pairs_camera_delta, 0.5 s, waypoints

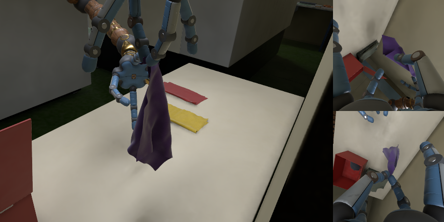R -34 -105 479, -10 86 50, 63 44 -64, 0, tips 0 -8 180, 116 0 177, 0 10 179, -115 0 177. L -82 -32 756, 21 73 -65, 97 -6 24, 49, tips 0 34 179, 146 0 157, 0 -34 179, -146 0 157. Base. Camera 598, 9 -86 -50

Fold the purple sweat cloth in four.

R: position x=+2 y=+1 z=-9 rotation rx=-0.1 ry=+0.0 rz=+0.0 thumb thumb_x=+0 thumb_y=+23 thumb_z=-15 index index_x=+1 index_y=+0 index_z=-1 middle middle_x=+0 middle_y=-32 middle_z=-23 ring ring_x=+0 ring_y=+0 ring_z=+0 | L: position x=-4 y=+8 z=-14 rotation rx=-2.3 ry=-0.7 rz=+0.5 grip=+1 thumb thumb_x=+0 thumb_y=+0 thumb_z=+0 index index_x=+0 index_y=+0 index_z=+0 middle middle_x=+0 middle_y=+0 middle_z=+0 ring ring_x=+1 ring_y=+0 ring_z=+0
